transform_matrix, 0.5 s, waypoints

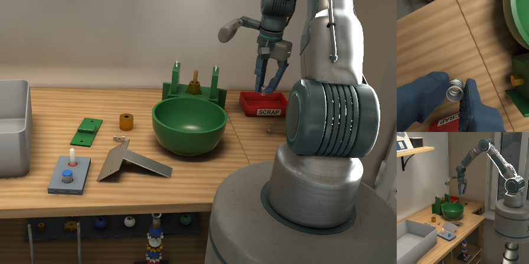R 596 97 164, 0 1 -100, 41 91 1, 18. Base. Camera -701 149 741, 86 7 -50, 14 -99 9
matrix: -0.912 0.411 0.003 0.596 0.411 0.912 0.009 0.097 0.001 0.010 -1.000 0.164; gripper: 0.018
base: 0.000 0.000 0.000

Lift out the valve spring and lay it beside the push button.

matrix: -0.772 0.636 0.007 0.582 0.636 0.772 0.004 0.023 -0.003 0.008 -1.000 0.067; gripper: 0.010
